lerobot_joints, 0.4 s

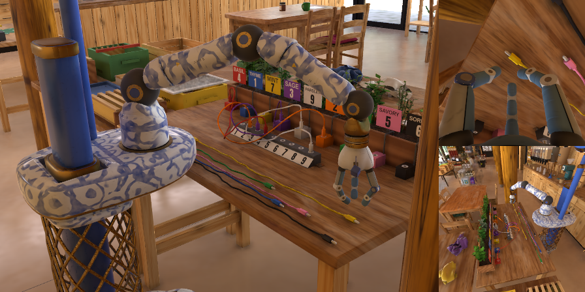R joints 43 62 -25 62 25 58 -169, 401 -506 880, 1 -3 -100, -18 98 -3, 30, tips 0 -30 147, 17 10 147, -16 10 147. Torso joints 578. Base. Camera -519 -1250 1505, 52 77 -38, 82 -57 -4
{"j1.pos": 43.5, "j2.pos": 62.5, "j3.pos": -24.9, "j4.pos": 62.4, "j5.pos": 25.2, "j6.pos": 58.3, "j7.pos": -169.0, "grip.pos": 21, "thumb_x.pos": 0.0, "thumb_y.pos": -29.9, "thumb_z.pos": 146.8, "index_x.pos": 16.9, "index_y.pos": 10.0, "index_z.pos": 146.8, "middle_x.pos": -16.5, "middle_y.pos": 9.9, "middle_z.pos": 146.9, "t1.pos": 577.8, "forward.pos": 0.0, "left.pos": 0.0, "turn_left.pos": 0.0}

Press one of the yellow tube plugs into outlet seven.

{"j1.pos": 45.5, "j2.pos": 63.5, "j3.pos": -22.4, "j4.pos": 64.5, "j5.pos": 23.6, "j6.pos": 54.5, "j7.pos": -162.0, "grip.pos": 21, "thumb_x.pos": 0.0, "thumb_y.pos": -29.8, "thumb_z.pos": 146.8, "index_x.pos": 16.7, "index_y.pos": 10.1, "index_z.pos": 146.9, "middle_x.pos": -16.3, "middle_y.pos": 9.9, "middle_z.pos": 146.9, "t1.pos": 577.5, "forward.pos": 0.0, "left.pos": -0.1, "turn_left.pos": 0.0}
